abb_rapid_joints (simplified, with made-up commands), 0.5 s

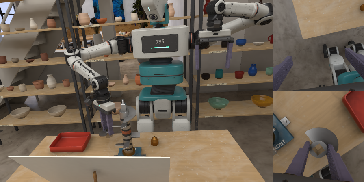R joints 83 55 -103 104 81 -73 -88, 437 -272 82, 0 0 -100, -65 -76 0, 42. L joints 138 64 -108 130 -58 97 -115, 300 249 358, 0 0 -100, 0 -100 0, 128. Torso joints 395. Base. Camera 1204 22 587, -92 -16 -35, -14 99 -8
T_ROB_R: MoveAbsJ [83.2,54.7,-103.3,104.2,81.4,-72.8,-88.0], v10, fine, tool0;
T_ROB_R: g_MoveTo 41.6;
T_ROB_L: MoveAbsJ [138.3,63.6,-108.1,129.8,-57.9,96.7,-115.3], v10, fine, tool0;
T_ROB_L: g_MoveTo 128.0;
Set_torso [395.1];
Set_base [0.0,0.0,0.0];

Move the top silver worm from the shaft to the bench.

T_ROB_R: MoveAbsJ [78.5,53.4,-106.3,100.8,77.6,-66.4,-88.3], v150, fine, tool0;
T_ROB_R: g_MoveTo 29.6;
T_ROB_L: MoveAbsJ [138.3,63.6,-108.1,129.8,-57.8,96.8,-115.3], v10, fine, tool0;
Set_base [-0.2,0.0,0.0];
